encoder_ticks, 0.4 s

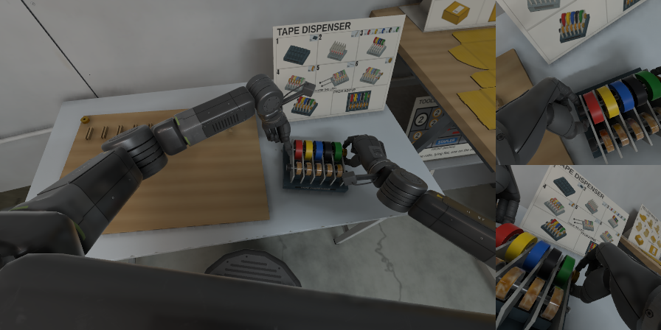R joints 23 60 -53 115 -10 -40 82, 477 -239 64, 42 16 -89, 90 4 43, 14, tips 15 26 124, 15 67 126, 6 43 74, -10 40 66, -22 39 59. L joints 57 11 -66 77 55 -77 72, 473 -66 63, -46 -40 -79, -85 -4 52, 15, tips 16 -25 124, 15 -67 125, 7 -43 74, -10 -40 66, -21 -40 60. Torso joints 297. Base. Head 7 58. Camera 78 7 621, 50 7 -87, 12 -99 -1
2305,2726,1442,3360,1933,1596,2986,14,15,26,124,15,67,126,6,43,74,-10,40,66,-22,39,59,2697,2171,1301,2928,2674,1169,2867,15,16,-25,124,15,-67,125,7,-43,74,-10,-40,66,-21,-40,60,297,0,0,2048,2130,2706

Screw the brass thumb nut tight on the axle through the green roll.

2300,2724,1444,3362,1922,1593,2988,0,17,48,117,19,44,118,6,43,72,-10,40,64,-22,39,58,2699,2168,1300,2926,2673,1165,2869,10,15,-29,124,15,-66,125,6,-44,75,-10,-40,66,-21,-40,60,297,0,0,2048,2128,2705
